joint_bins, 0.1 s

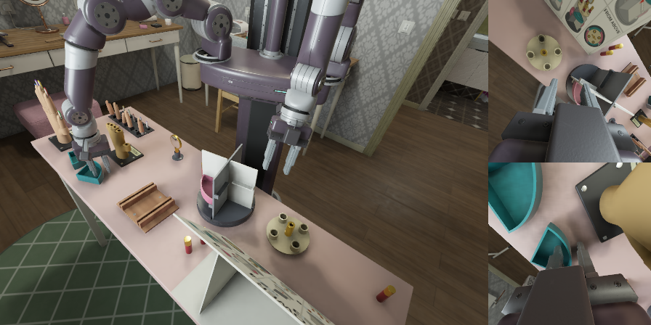R joints 40 65 24 70 0 21 96, 393 -469 18, 0 0 -100, -70 71 0, 30. L joints -13 19 28 124 -8 -11 33, 393 104 208, 32 -10 -94, 17 -97 16, 46. Torso joints 785. Base. Camera 871 96 618, -74 -12 -66, -24 97 9

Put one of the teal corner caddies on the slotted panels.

128 128 128 128 129 127 126 81 128 128 128 128 128 128 128 126 128 128 128 128
